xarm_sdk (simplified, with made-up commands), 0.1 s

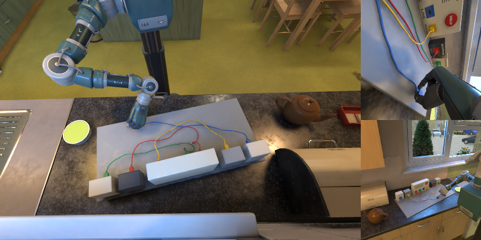R 474 -182 39, -8 -62 -78, 99 -12 -1, 5, tips 15 31 124, 16 58 125, 7 44 68, -10 40 60, -21 39 54. Base. Camera 875 -23 769, -45 8 -89, 23 97 -3
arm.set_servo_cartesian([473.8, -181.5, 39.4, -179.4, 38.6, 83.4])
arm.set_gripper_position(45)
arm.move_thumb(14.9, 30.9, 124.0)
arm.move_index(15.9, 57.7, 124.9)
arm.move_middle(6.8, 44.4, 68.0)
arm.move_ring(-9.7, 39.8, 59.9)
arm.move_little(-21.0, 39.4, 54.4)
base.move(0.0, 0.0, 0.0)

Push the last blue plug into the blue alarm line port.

arm.set_servo_cartesian([483.4, -171.1, 59.8, -179.4, 38.6, 95.5])
arm.set_gripper_position(0)
arm.move_thumb(16.1, 44.9, 120.0)
arm.move_index(17.9, 44.9, 120.5)
arm.move_middle(6.8, 44.3, 65.4)
arm.move_ring(-9.7, 39.9, 58.4)
arm.move_little(-20.9, 39.9, 52.7)
base.move(0.2, 0.0, 0.0)
